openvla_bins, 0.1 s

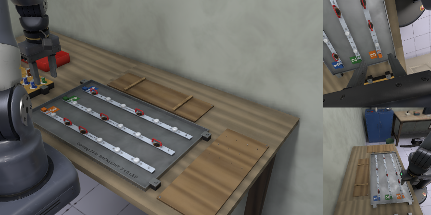R -354 -92 1039, -2 83 55, -61 43 -67, 50. Base. Camera 640, 1 -84 -55

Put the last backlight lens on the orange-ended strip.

done
